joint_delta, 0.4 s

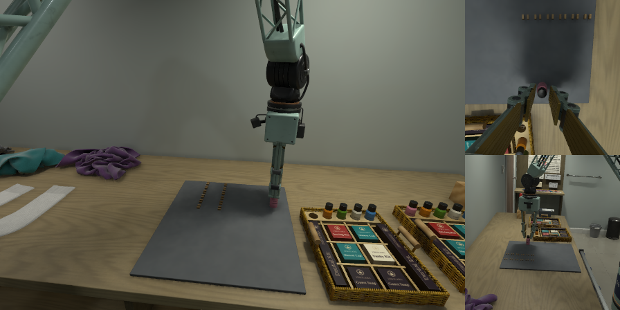R joints 40 35 113 0 32 -111, 560 -450 77, 0 0 -100, 94 -34 0, 30. Torso joints 59. Base. Camera -44 -251 442, 92 -10 -39, -10 -100 2

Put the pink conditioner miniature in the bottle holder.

R500500500500500500482 B500500500
